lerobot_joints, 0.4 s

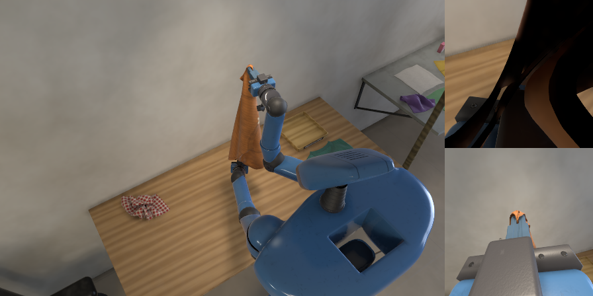R joints -23 74 110 -33 -92 -2, 644 -107 1760, 98 -17 3, -17 -99 0, 3. L joints -24 41 36 41 -20 -46, 751 -133 1032, 69 -55 -47, -62 -79 1, 2. Torso joints 837. Base. Camera -347 618 2741, 56 -32 -77, -53 -85 -3
{"right_j1.pos": -23.1, "right_j2.pos": 73.7, "right_j3.pos": 110.2, "right_j4.pos": -32.9, "right_j5.pos": -91.6, "right_j6.pos": -2.1, "right_grip.pos": 3, "left_j1.pos": -23.7, "left_j2.pos": 40.7, "left_j3.pos": 35.5, "left_j4.pos": 41.0, "left_j5.pos": -19.7, "left_j6.pos": -46.0, "left_grip.pos": 2, "t1.pos": 836.8, "forward.pos": 0.0, "left.pos": 0.0, "turn_left.pos": 0.0}

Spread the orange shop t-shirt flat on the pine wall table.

{"right_j1.pos": -23.1, "right_j2.pos": 73.7, "right_j3.pos": 110.2, "right_j4.pos": -33.0, "right_j5.pos": -91.5, "right_j6.pos": -2.1, "right_grip.pos": 0, "left_j1.pos": -23.7, "left_j2.pos": 40.6, "left_j3.pos": 35.6, "left_j4.pos": 40.9, "left_j5.pos": -19.8, "left_j6.pos": -45.9, "left_grip.pos": 0, "t1.pos": 836.9, "forward.pos": 0.0, "left.pos": -0.2, "turn_left.pos": 0.0}
